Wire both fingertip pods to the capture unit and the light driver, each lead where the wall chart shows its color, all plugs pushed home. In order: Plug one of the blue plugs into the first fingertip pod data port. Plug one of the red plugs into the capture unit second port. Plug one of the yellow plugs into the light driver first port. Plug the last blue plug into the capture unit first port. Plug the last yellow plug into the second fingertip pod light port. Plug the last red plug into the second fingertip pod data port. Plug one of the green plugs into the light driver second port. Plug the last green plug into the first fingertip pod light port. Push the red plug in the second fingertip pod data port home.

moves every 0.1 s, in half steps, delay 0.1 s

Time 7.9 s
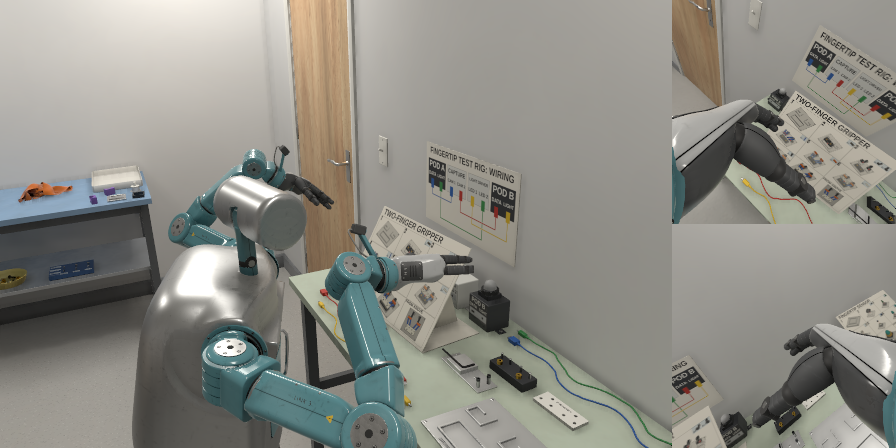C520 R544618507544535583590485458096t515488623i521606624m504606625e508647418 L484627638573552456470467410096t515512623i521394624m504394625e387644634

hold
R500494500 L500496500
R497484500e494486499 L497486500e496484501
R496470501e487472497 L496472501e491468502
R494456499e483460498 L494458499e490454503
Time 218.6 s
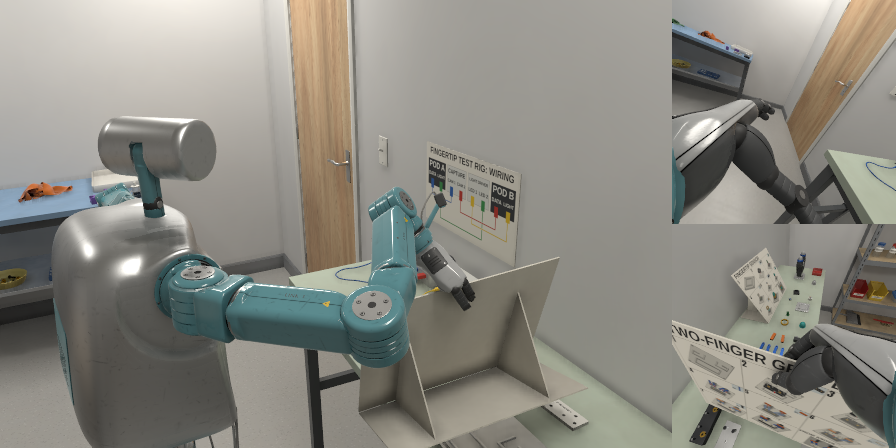C520 R555627492548579538530526408000t515539623i520551625m504552623e508606432 L404684642578542547552500414096t515536606i521371607m504370608e340618630

R500482500e499484498
hold
hold
hold
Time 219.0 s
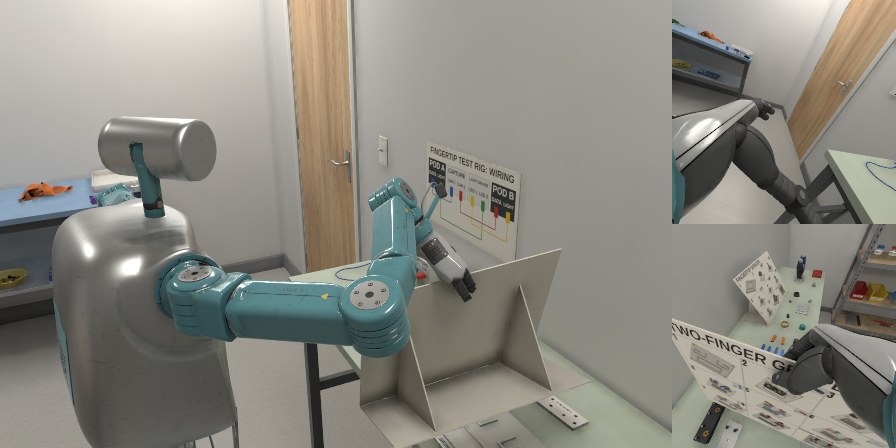C520 R555625492548579538530526408000t515539623i520551625m504552623e508604432 L404684642578542547552500414096t515536606i521371607m504370608e340618630

hold
hold
hold
R498500501
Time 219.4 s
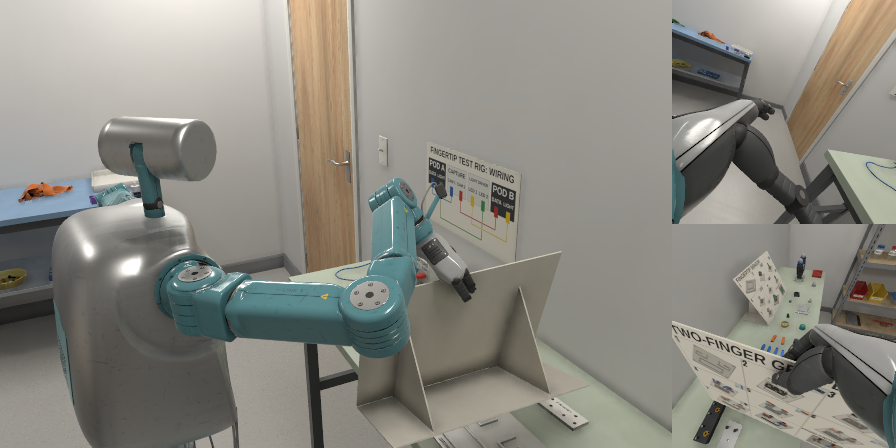C520 R555625492548579538530526408000t515539623i520551625m504552623e508604432 L404684642578542547552500414096t515536606i521371607m504370608e340618630

hold
hold
hold
R503498500500496500500
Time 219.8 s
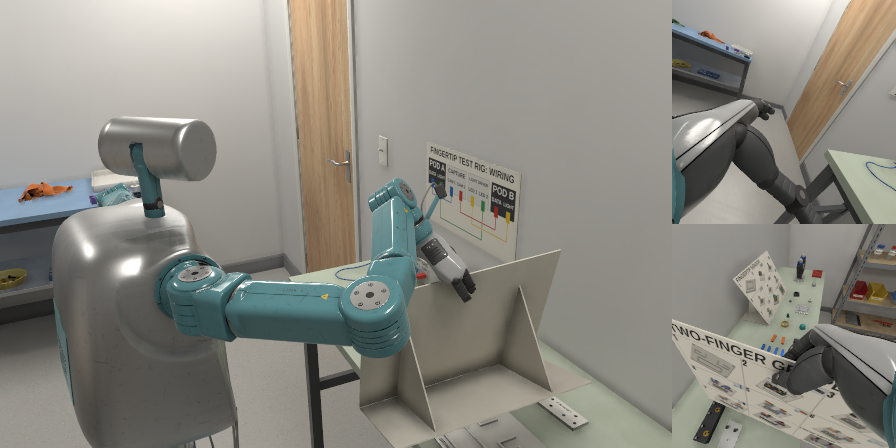C520 R555625492548579538530526408000t515539623i520551625m504552623e508604432 L404684642578542547552500414096t515536606i521371607m504370608e340618630

R510500502500490500500
R517502502500482500500
R524502501502474499500
R528502503502470499500
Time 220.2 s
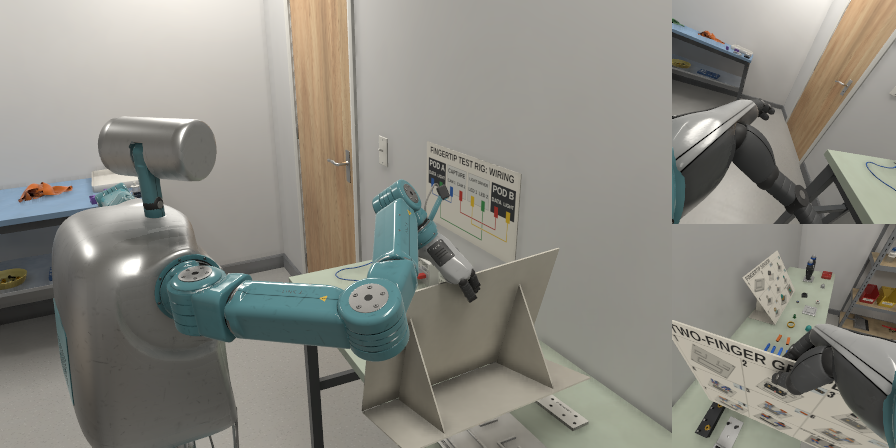C520 R559626493543579544542526413000t515539623i520551625m504552623e507605430 L404684642578542547551500414096t515536606i521371607m504370608e340618630

R529502504500468500500
R528502506500468500500
R529504504502468499500
R529504504502468499500
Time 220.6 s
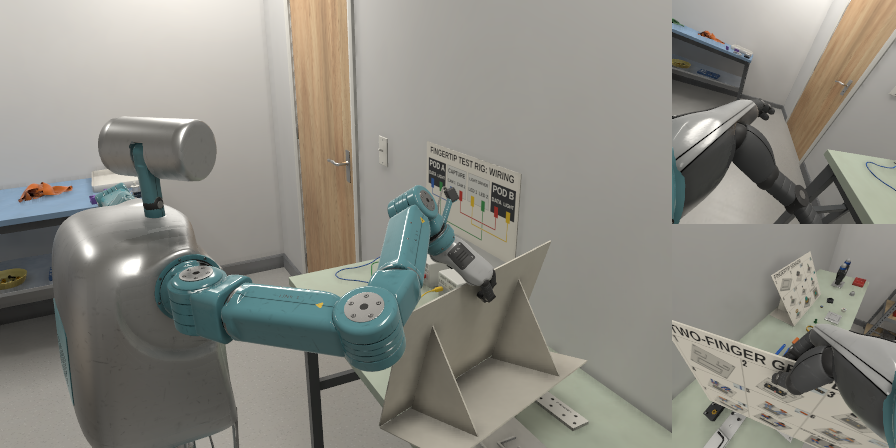C520 R565627495531579553561526425000t515539623i520551625m504552623e505606426 L404684642578542547551500414096t515536606i521371607m504370608e340618630

R529504504500468500500
R528502508500468500500
R524502514502468499500m501490495
R513502525502468499500
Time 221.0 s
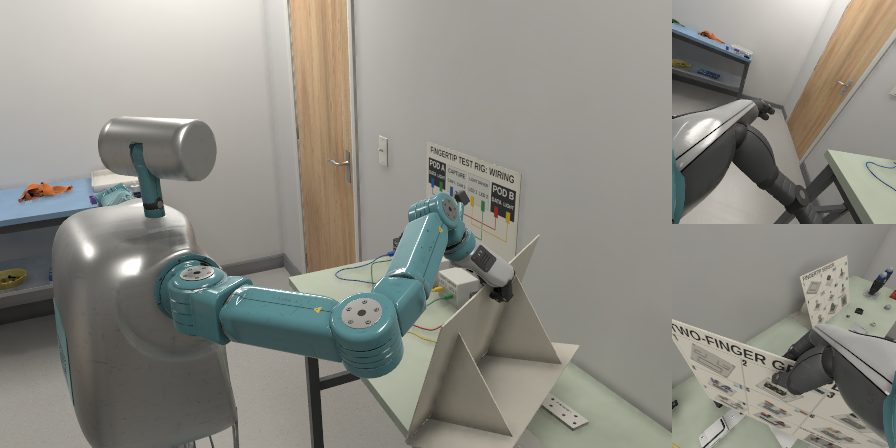C520 R570628497517579558577526442000t515539623i520551625m504552623e505607425 L404684642578542547552500414096t515536606i521371607m504370608e340618630

R502500540500468500500e507496515
R490498557500468500500e511494522
R481498568502470499500e514498530
R478500570500470500500e515504534
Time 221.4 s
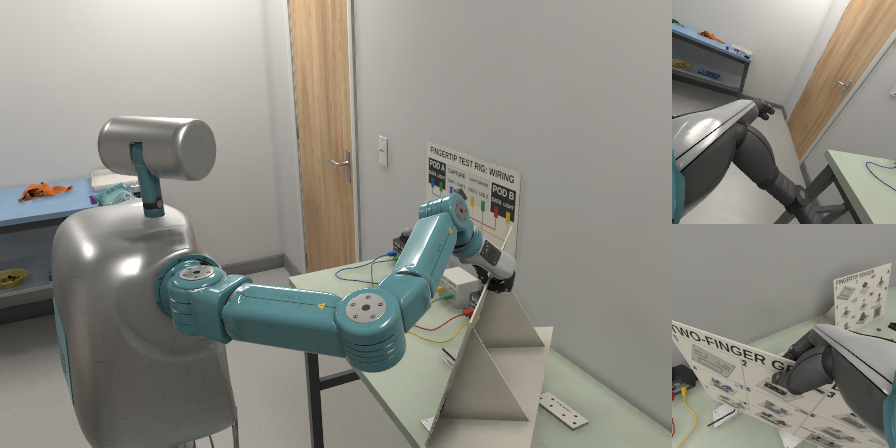C520 R568629508503579561589526462000t515539623i520551625m505552624e507607429 L404684642578542547552500414096t515536606i521371607m504370608e340618630

R479498572500468500500e515500537
R479498572501468502500e513498538
R479498572501468502500
R477498573502468499500
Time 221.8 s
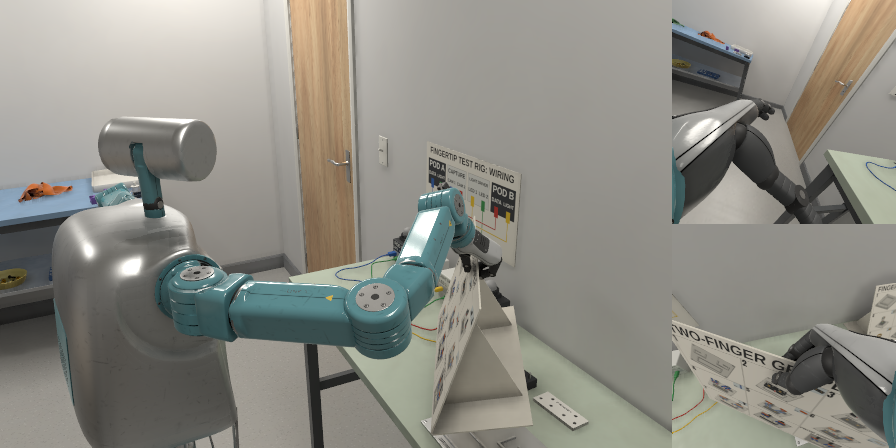C520 R563629524488579560595526484000t515539623i520551625m505552624e510607438 L404684642578542547552500414096t515536606i521371607m504370608e340618630

R476498572502468499500
R474498573500468500500
R472498573500470500500i500483492m500490494
R461498576500476500500
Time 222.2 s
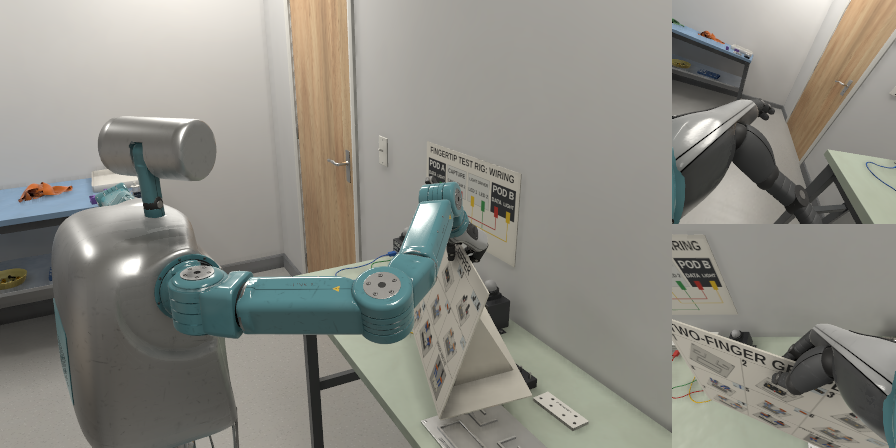C520 R557629540474579555596526507000t515539623i520551625m505552624e513607449 L404684642578542547552500414096t515536606i521371607m504370608e341618630

R450498578500480500500e504494549
R437496578502484499500e504490549
R430496578503486500500e502492550
R428498580501486502500
